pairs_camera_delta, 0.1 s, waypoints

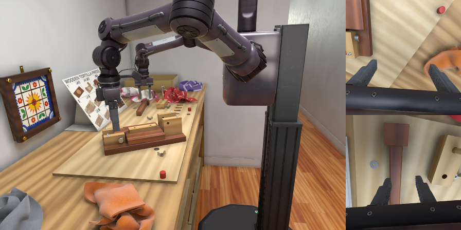R -170 -113 1505, 5 95 32, 100 -7 7, 46. L -192 22 800, 4 95 32, 31 30 -90, 100. Base. Camera 1279, -4 -95 -32

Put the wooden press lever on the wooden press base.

R: position x=-14 y=-3 z=+26 rotation rx=+0.7 ry=+6.5 rz=+2.4 | L: position x=+0 y=+0 z=+0 rotation rx=-0.1 ry=-0.1 rz=-0.2 | base forward=+0 left=+1 turn_left=+0.0
